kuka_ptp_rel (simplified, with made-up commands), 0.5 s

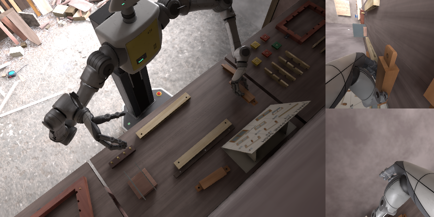R joints 2 59 60 128 -98 77 -88, 436 -413 572, 66 73 -19, 73 -68 -4, 104, tips 9 -10 133, 25 112 135, 7 113 135, -11 113 131. L joints 23 69 -60 94 -22 20 12, 591 315 51, 75 -14 -65, 18 98 0, 41, tips 14 -22 134, 26 -79 135, 6 -80 135, -11 -74 131. Torso joints 787. Base. Camera 825 -525 1388, -36 29 -89, 74 67 -8

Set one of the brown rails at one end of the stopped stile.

R: PTP_REL {A1 0.03, A2 0.03, A3 -0.07, A4 -0.01, A5 -0.04, A6 -0.02, A7 0.02}
L: PTP_REL {A1 3.67, A2 1.11, A3 -6.61, A4 13.26, A5 -4.85, A6 -13.76, A7 6.93}
L: GRIP(25.9)
L: SET_thumb({thumb_x -0.9, thumb_y -0.2, thumb_z -0.4})
